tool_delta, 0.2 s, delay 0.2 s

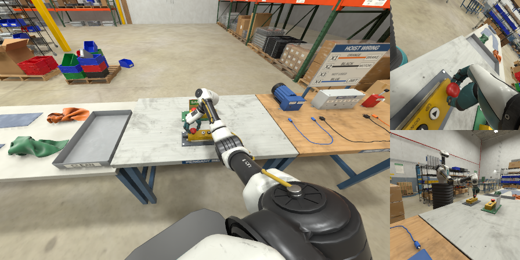R -11 569 560, 1 100 0, -96 1 -29, 33, tips 15 21 124, 24 69 125, 6 70 125, -10 43 56, -22 42 51. Base. Head -30 45. Camera 648, 0 71 70, 100 0 0

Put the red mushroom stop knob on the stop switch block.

R501500502499500597485t501511498i499494499m500496499r500500500l500500500 B500500500 E501500
